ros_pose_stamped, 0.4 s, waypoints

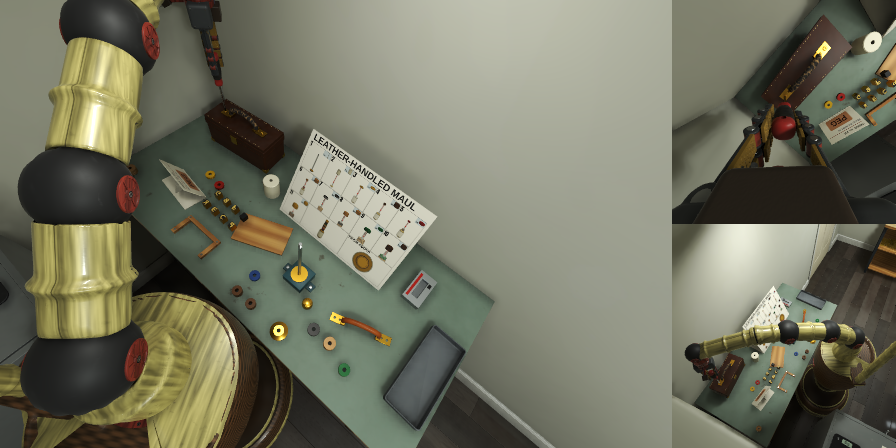R 830 184 298, 0 0 -100, -94 -35 0, 31. Base. Camera 54 -276 886, 50 0 -87, 20 -97 12
pose: {position: {x: 0.8299, y: 0.1843, z: 0.2982}, orientation: {x: -0.822, y: 0.570, z: 0.000, w: 0.003}}
gripper: {position: 0.0308}
base: {forward: 0.0000, left: 0.0000, turn_left: 0.000}

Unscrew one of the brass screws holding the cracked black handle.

pose: {position: {x: 0.8271, y: 0.1858, z: 0.2966}, orientation: {x: -0.991, y: 0.135, z: 0.000, w: 0.004}}
gripper: {position: 0.0215}
